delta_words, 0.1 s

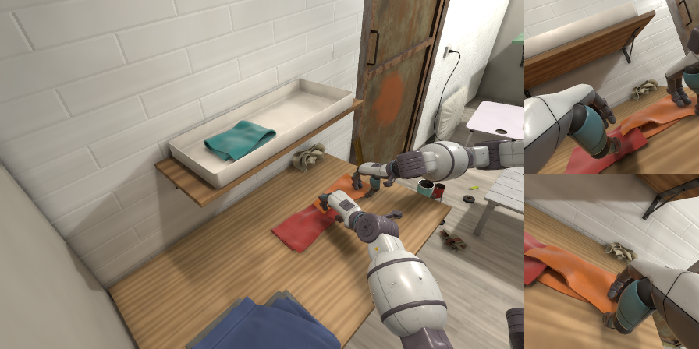R 324 818 897, -13 98 13, -54 -18 82, 30, tips 22 33 153, 30 84 154, 6 83 154. L 171 754 728, -15 85 51, 49 51 -70, 30, tips 22 -33 153, 30 -83 154, 6 -83 155. Base. Camera 844, -7 61 79, 99 11 0

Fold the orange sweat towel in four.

R left 1 away 1 close 6t500503500i500496500m500495500 L open 1t500500500i500499500m500500500 B500500500
